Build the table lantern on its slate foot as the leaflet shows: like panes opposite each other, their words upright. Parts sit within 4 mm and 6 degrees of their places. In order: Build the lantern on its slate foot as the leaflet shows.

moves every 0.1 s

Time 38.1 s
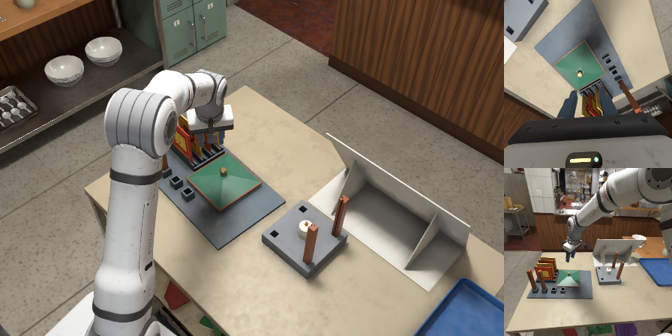C549 R466745481496598520403500477040e451639391

R446503525500481501500
R447504527500481501500
R448506528500481501500
R449507527501481500500
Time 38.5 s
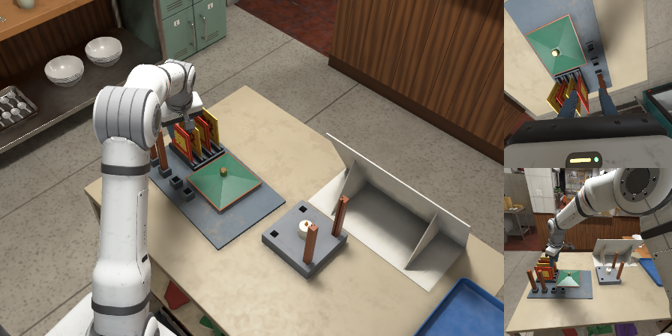C549 R445747492490598518412500452040e444645399

R453508526501482500500
R464507521501486500500
R476506514500490501500
R488503507
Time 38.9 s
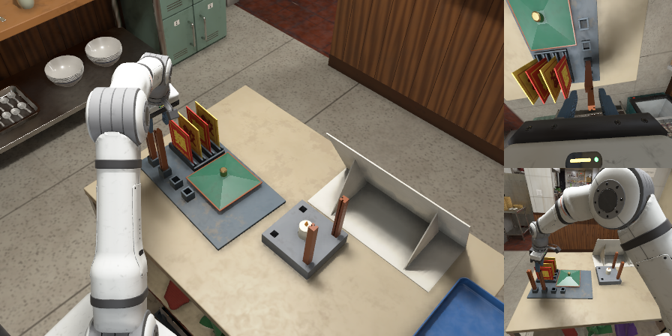C549 R429750501487598516424500435040e438652407

hold
hold
hold
hold
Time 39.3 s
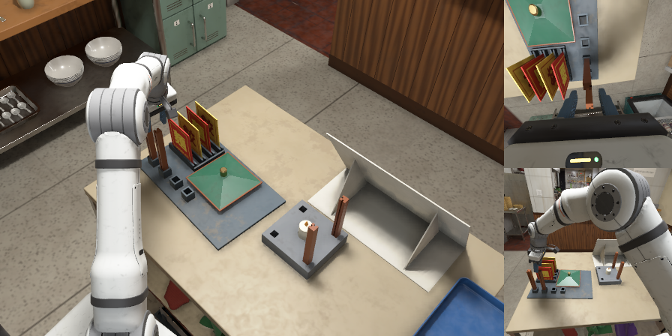C549 R428750501486598516425500434040e438652408

hold
R501504500
R501510500
R501519500
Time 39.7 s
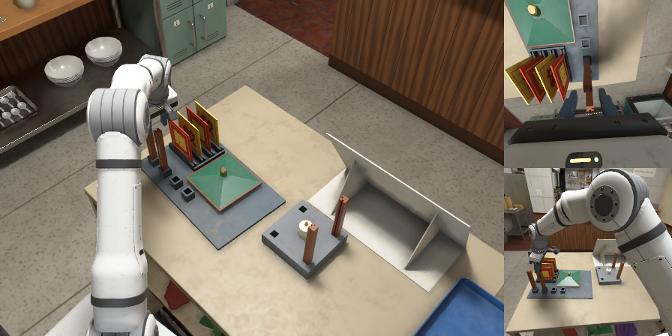C549 R429753501486598516425500434040e438653408

R500524500
R500524499
R500521499
R500516500
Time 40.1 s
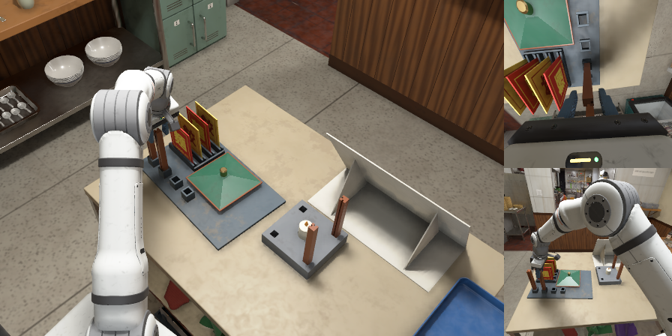C549 R429762501486598516425500434040e438656411

R500512500
R500507500
hold
hold
R500499500500500500460
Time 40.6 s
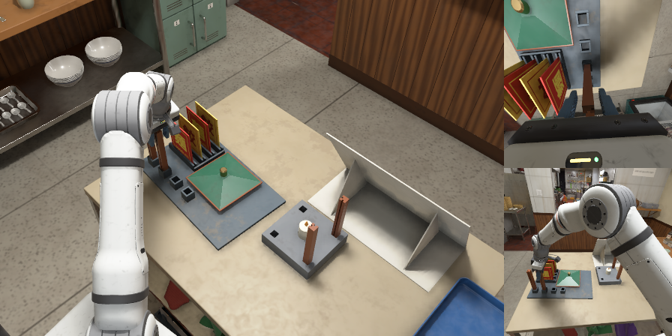C549 R429764501486598516425500434040e438658412

hold
hold
hold
hold
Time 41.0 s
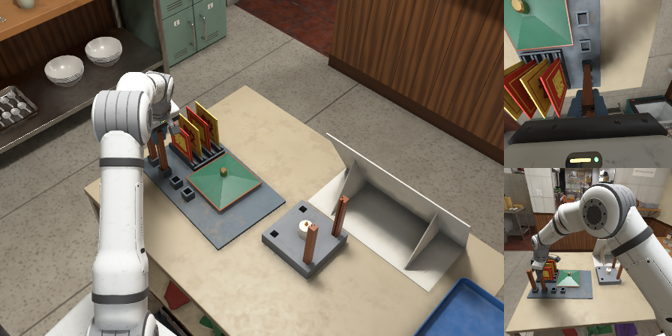C549 R429764501486598516425500434018e438658412

hold
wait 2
R500494500
R500487500
R500476500
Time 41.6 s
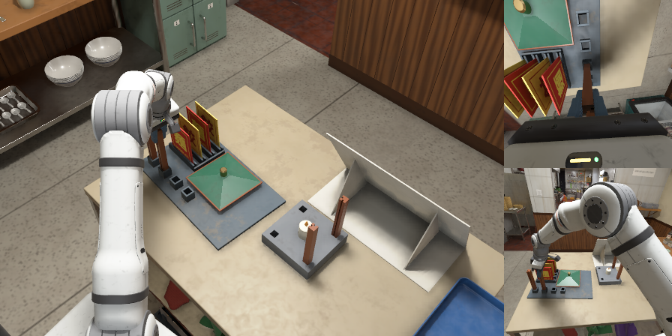C549 R429763501486598516425500434017e438657412

R500471499
R500473499
R500481499
R500491500
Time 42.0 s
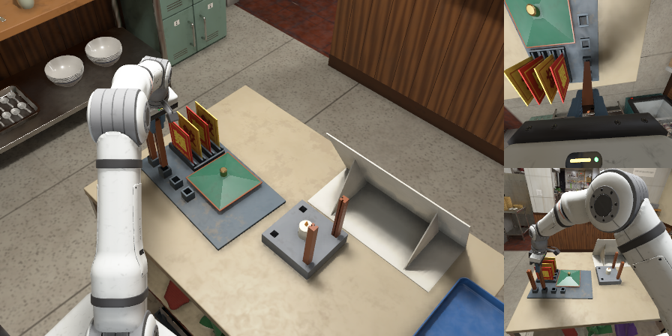C549 R429752501486598516425500434017e438653408

hold
R500499500
hold
hold
R502499498500503500500
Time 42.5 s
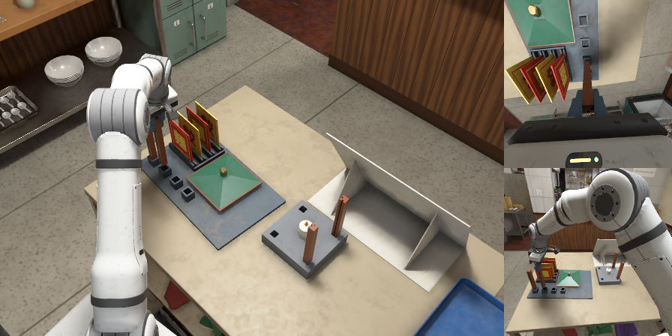C549 R429751501486598516425500434017e438653408

R506499495500506500500
R512498491500512500500
R517497487499516500500
R519496485499519500500
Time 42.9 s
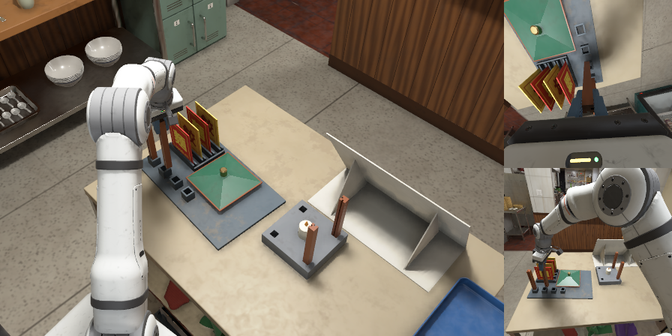C549 R434750497489598517414499449017e439650405

R520496485499520500500
R520496485500520500500
R520496485500520500500
R520496484499520500500
